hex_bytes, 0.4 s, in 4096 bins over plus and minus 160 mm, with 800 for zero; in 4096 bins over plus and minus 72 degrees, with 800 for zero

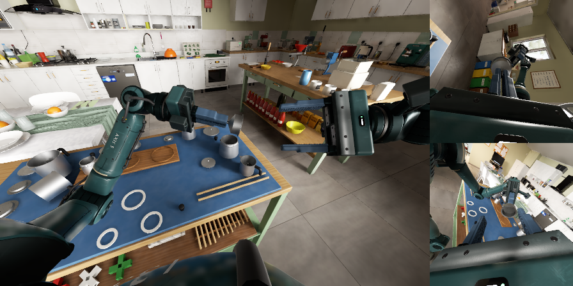R 141 151 239, -97 16 17, 1 -70 72, 69. L 17 171 299, 97 16 -19, 6 -90 -43, 5. Base. Head 11 39. Camera 1314, 0 62 78, 100 0 0

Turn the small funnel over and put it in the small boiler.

80789C90477589186F5FD78A94685A74F852800FF5800800800800800
